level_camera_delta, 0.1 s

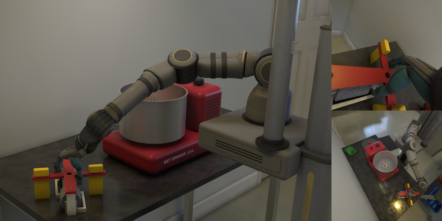R -259 669 1290, 0 100 0, -88 0 48, 66, tips 13 0 104, 20 79 106, 5 79 105. Base. Camera 731, 1 33 94, 100 -4 0

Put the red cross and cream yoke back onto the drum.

R500500500500500500492t500505500i500496500m500495500 B500500500
